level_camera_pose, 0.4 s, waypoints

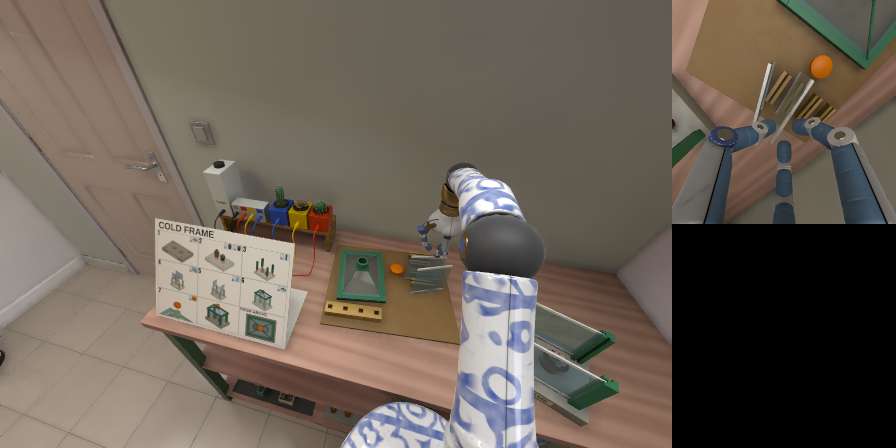R 312 555 541, 0 100 0, 6 0 100, 22, tips 0 -19 147, 16 9 147, -16 9 146. Base. Camera 722, 0 64 77, 100 0 0
R578639385500600500506500600022t500500500i500500500m500500500 B500500500

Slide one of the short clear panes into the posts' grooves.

R575639387500600500506500600022
